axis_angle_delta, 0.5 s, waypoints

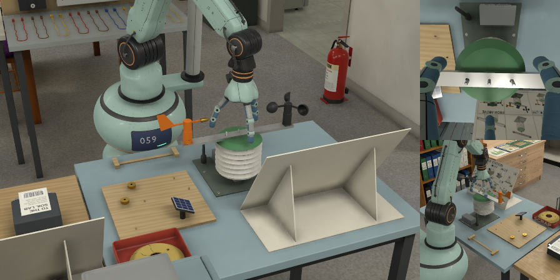R 410 171 194, -1 -3 -100, 51 86 -3, 142, tips 0 -80 147, 69 39 147, -69 39 147. Base. Camera 1753 -447 979, -81 32 -49, 37 93 0

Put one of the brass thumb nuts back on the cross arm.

position: -0.5 -2.2 3.5; rotation: 0.00 -0.02 -1.00 3.5; gripper: 10.4; thumb: 0.0 1.7 0.0; index: -2.0 -1.1 0.0; middle: 2.0 -1.1 0.0
base: 0.0 0.0 0.0
